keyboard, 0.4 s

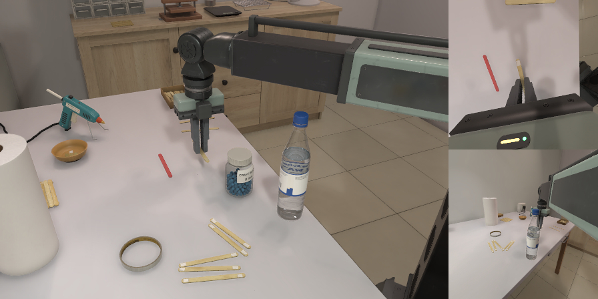R -60 496 801, -1 100 0, 93 1 37, 8. Camera 548, 0 53 85, 100 0 0

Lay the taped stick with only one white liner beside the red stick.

> a1 w23 x8
